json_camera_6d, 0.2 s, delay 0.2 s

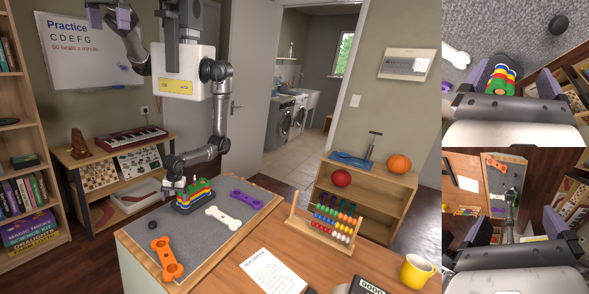R -317 -348 637, -6 92 39, -92 -20 33, 94. L -212 233 1034, -6 92 39, -100 -8 5, 87. Base. Camera 763, 6 -92 -39
{"right": {"position": [-0.317, -0.348, 0.637], "rotation": [-0.378, 0.339, -0.861, -0.924, -0.196, 0.329], "gripper": 0.094}, "left": {"position": [-0.212, 0.233, 1.034], "rotation": [-0.079, 0.386, -0.919, -0.995, -0.082, 0.051], "gripper": 0.087}, "base": [0.000, 0.000, 0.000]}

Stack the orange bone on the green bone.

{"right": {"position": [-0.317, -0.349, 0.637], "rotation": [-0.378, 0.340, -0.861, -0.924, -0.196, 0.329], "gripper": 0.094}, "left": {"position": [-0.227, 0.284, 0.983], "rotation": [0.209, 0.390, -0.897, -0.976, 0.025, -0.217], "gripper": 0.087}, "base": [0.000, 0.000, 0.000]}
